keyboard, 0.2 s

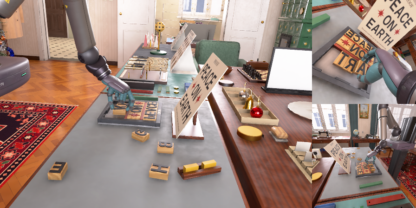R -122 386 943, 2 100 -2, 100 -2 -6, 46, tips 15 16 124, 24 77 125, 6 77 125, -10 42 56, -22 42 51. Base. Camera 434, 2 36 93, 100 -5 0

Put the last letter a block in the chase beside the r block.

> a2 f3 w2 l3 x15
